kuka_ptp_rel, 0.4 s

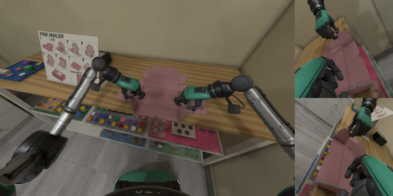R joints 17 48 -7 122 81 -78 -35, 413 -171 59, 5 13 -99, 35 93 14, 13, tips 17 28 102, 17 69 107, 6 43 74, -10 40 66, -21 39 60. L joints 42 24 -25 99 77 -94 -53, 464 63 59, 1 -13 -99, 9 99 -13, 14, tips 16 -27 102, 17 -69 108, 6 -43 75, -10 -40 66, -22 -39 60. Torso joints 241. Base. Head 0 41. Camera 136 0 440, 66 0 -75, 0 -100 0

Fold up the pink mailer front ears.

R: PTP_REL {A1 4.72, A2 -3.66, A3 -6.72, A4 0.11, A5 -5.12, A6 0.77, A7 4.25}
R: GRIP(8.1)
R: SET_thumb({thumb_x -0.5, thumb_y 0.7, thumb_z 1.0})
R: SET_index({index_x 1.1, index_y -8.7, index_z -3.0})
R: SET_middle({middle_x 0.3, middle_y -0.1, middle_z -3.6})
R: SET_ring({ring_x 0.1, ring_y 0.0, ring_z -3.0})
R: SET_little({little_x 0.2, little_y 0.3, little_z -3.0})
L: PTP_REL {A1 -0.15, A2 -2.94, A3 -2.98, A4 1.36, A5 -2.65, A6 2.12, A7 3.16}
L: GRIP(6.3)
L: SET_thumb({thumb_x 0.4, thumb_y -3.5, thumb_z 0.3})
L: SET_index({index_x 2.0, index_y 9.9, index_z -3.2})
L: SET_middle({middle_x 0.0, middle_y 0.2, middle_z -3.4})
L: SET_ring({ring_x 0.0, ring_y 0.0, ring_z -3.0})
L: SET_little({little_x 0.8, little_y 0.0, little_z -3.1})
